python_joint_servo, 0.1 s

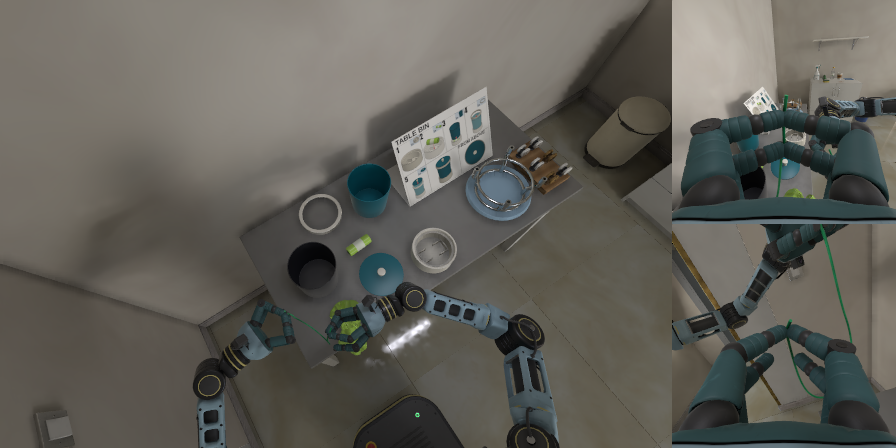R joints 52 44 -48 103 136 -43 46, 496 -2 380, 9 100 0, 94 -8 -33, 0, tips 18 -3 129, 19 10 130, -19 20 131, -19 -20 131. L joints 75 39 -51 79 140 -54 30, 581 48 498, 16 -99 -1, -99 -16 -5, 0, tips 19 5 108, 19 -5 108, -19 -5 108, -19 5 108. Torso joints 669. Base. Camera 367 -28 1313, 38 -14 -91, -52 -85 -9
right.servo_j([0.900, 0.768, -0.832, 1.798, 2.373, -0.752, 0.797])
right.gripper.move(0.000)
right.move_thumb(0.018, -0.003, 0.129)
right.move_index(0.019, 0.010, 0.130)
right.move_middle(-0.019, 0.020, 0.131)
right.move_ring(-0.019, -0.020, 0.131)
left.servo_j([1.315, 0.678, -0.893, 1.385, 2.441, -0.942, 0.527])
left.gripper.move(0.000)
left.move_thumb(0.019, 0.005, 0.108)
left.move_index(0.019, -0.005, 0.108)
left.move_middle(-0.019, -0.005, 0.108)
left.move_ring(-0.019, 0.005, 0.108)
torso.move(0.669)
base.move(0.000, 0.000, 0.000)

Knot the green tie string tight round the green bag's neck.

right.servo_j([0.931, 0.782, -0.870, 1.792, 2.415, -0.737, 0.967])
right.move_thumb(0.019, 0.003, 0.126)
right.move_index(0.019, 0.002, 0.127)
left.servo_j([1.304, 0.674, -0.883, 1.379, 2.432, -0.964, 0.484])
left.move_thumb(0.019, -0.006, 0.099)
left.move_index(0.019, 0.010, 0.093)
left.move_middle(-0.019, 0.011, 0.093)
left.move_ring(-0.019, -0.010, 0.093)
